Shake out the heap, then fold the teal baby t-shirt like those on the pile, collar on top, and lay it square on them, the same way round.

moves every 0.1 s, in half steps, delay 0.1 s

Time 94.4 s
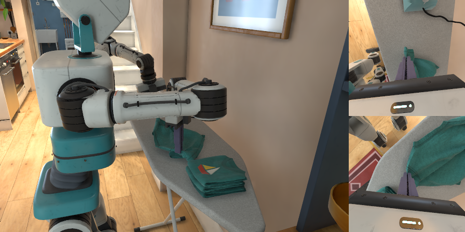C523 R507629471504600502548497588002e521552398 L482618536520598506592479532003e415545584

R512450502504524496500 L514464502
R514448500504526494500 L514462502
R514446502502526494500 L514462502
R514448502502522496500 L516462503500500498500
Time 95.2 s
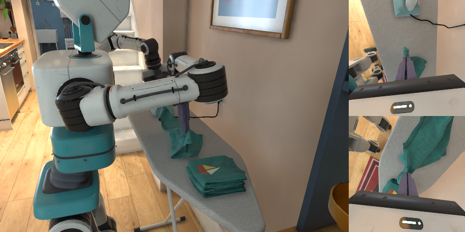C523 R513605472513599504574487566002e519539395 L489600537523597508592476532003e418538582

R514452504504514496500 L514462504502500498500
R514448504504512494500 L518456503
R516446503504512494500 L518452503502500496500
R518442505506512494500 L518450503
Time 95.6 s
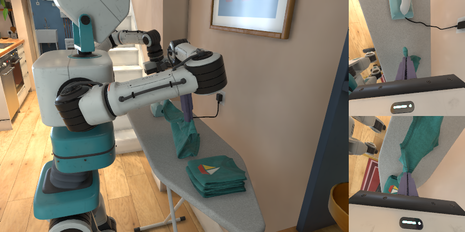C523 R516595472517598506579483559002e518533395 L493592538525596509591474532003e420534581

R518440503506512492500 L518448505502500496500
R520438503506512492500e486464496 L520444505502500494500
R520436505506512492500 L520442505502500494500e502476490
R520436505506512492500 L522442505502500494500e504472488
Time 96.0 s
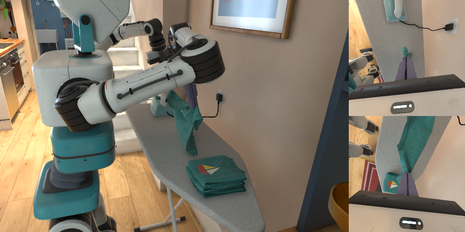C523 R520581473524597508583476550002e515526394 L497579539529595510590470531003e421530579

R520436505506512492500 L522442505502500494500
R520438505508510492500 L522442505502500494500
R520440505508510492500 L520444507504500494500
R520440505506510492500 L520446505504500494500
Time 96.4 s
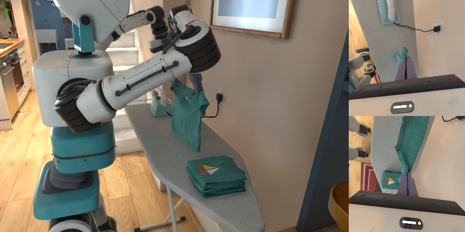C523 R525567474530595511585468542002e512520394 L502567540533594511589465531003e423525577

R518442505506510492500 L518448505502500494500
R516448505506508492500 L518452505502500494500
R516452505504508494500 L516454505502500494500
R516456503504506494500 L514458504502500496500e504480488
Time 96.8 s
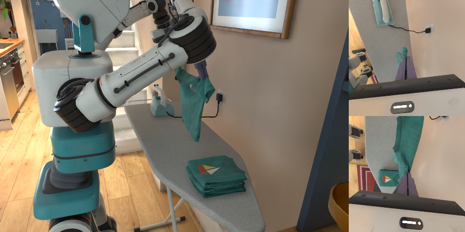C523 R528555476535593512586463535002e509516396 L505556541537592513587461530003e425521574

R512462504504506494500 L514462504502500496500e502480488
R510468504504504494500 L512470502502500496500
R508474504504504496500 L508476504502500496500
R506482502 L506484504
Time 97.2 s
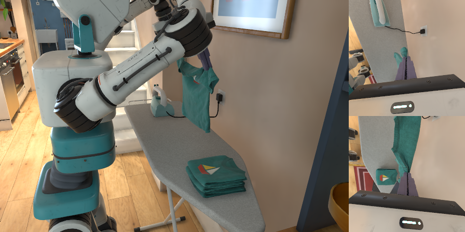C523 R531548476539591513586459531002e507513397 L508548542539591514586459530003e426518572

R504490500502502498500 L504490502
R502496500 L502496500500500498500
hold
L500500500
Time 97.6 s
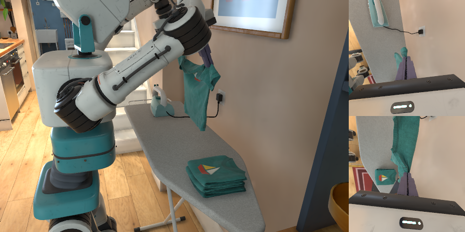C523 R531546476540591514585458530002e506512397 L508547542540591514586458530003e426518572

hold
hold
hold
hold
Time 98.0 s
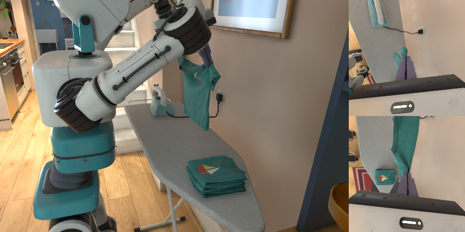C523 R531546476540591514585458530002e506512397 L509547542540591514585458530003e426518572

hold
hold
R514456506e483478517 L514456506
R528412511e461454531 L528412509
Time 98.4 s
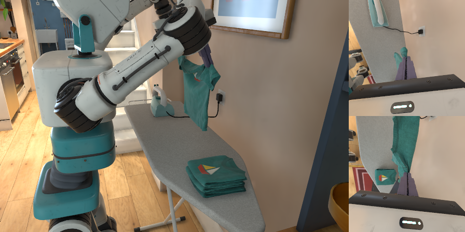C523 R533543477540591514586458530002e505511398 L510544543540591514586458530003e427516570

R530396511e451450546 L532396509
R528414509e462468547 L528414509
R508494502e498498504 L506496504
R486582496e533524457 L486582496
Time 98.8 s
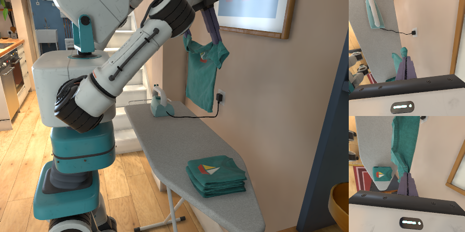C523 R537529479540591514586458530002e499504405 L514530544540591514586458530003e432510564

R476622491e542538445 L476622493
R478608489e533534459 L476608493
R496518498 L494518498
R514422506 L516424505500500502500
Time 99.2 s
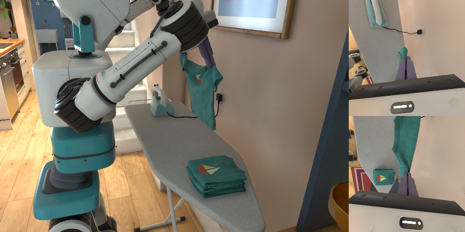C523 R534546477541590514585457530002e505510397 L511547543540590514585457530003e427518571

R522378509 L524378507e534442447
R522394507 L522392505e528448447
R504482502 L504482502e502490492
R486576494 L486578496e475536539
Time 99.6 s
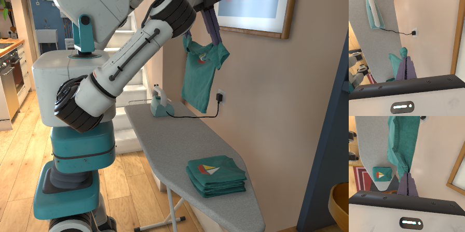C523 R537529478540591514586458530002e499504405 L514530544540591514586458530003e432510563

R478620491 L476622495e464554555
R476616491 L474616491e469552545
R482572495 L482570493e483532525
R494522498 L494522498e496510508
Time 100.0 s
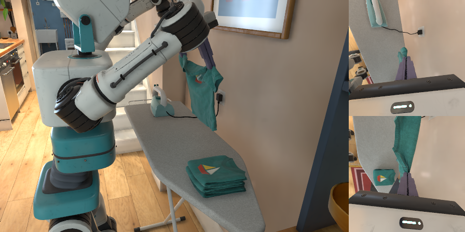C523 R533551477541590514585457530002e506511395 L510552542540590514585457530003e426520573

R508492502 L508492504e506494496
R516484505 L516484505
R512488504 L512488504
R504494502 L504494502
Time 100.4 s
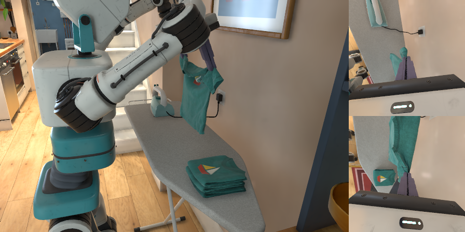C523 R535549478540591514586458530002e506511397 L512550543540591514586458530003e428518572

hold
hold
hold
hold
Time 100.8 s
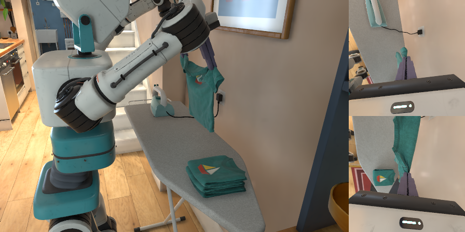C523 R535549478540591514585458530002e506511397 L512550543540591514586458530003e428518572

hold
hold
hold
hold
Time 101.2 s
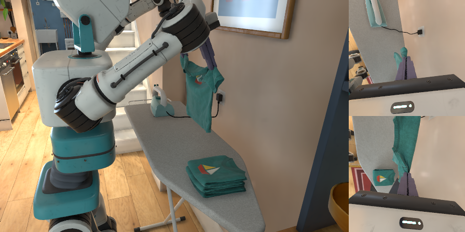C523 R535549478540591514585458530002e506511397 L512550543540591514586458530003e428518572

hold
hold
hold
hold
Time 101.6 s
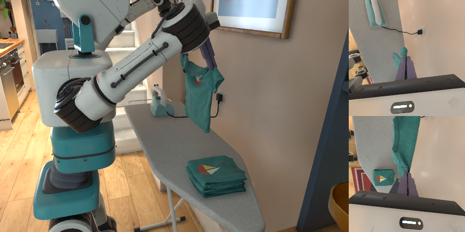C523 R535549478540591514585458530002e506511397 L512550543540591514586458530003e427518572

hold
hold
hold
hold
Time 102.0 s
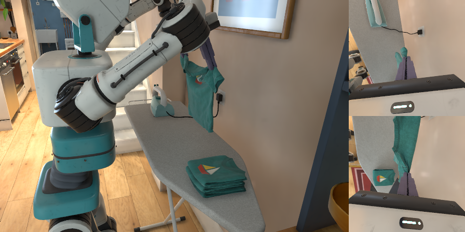C523 R535549478540591514585458530002e506511397 L512550543540591514586458530003e428518572

hold
hold
hold
hold
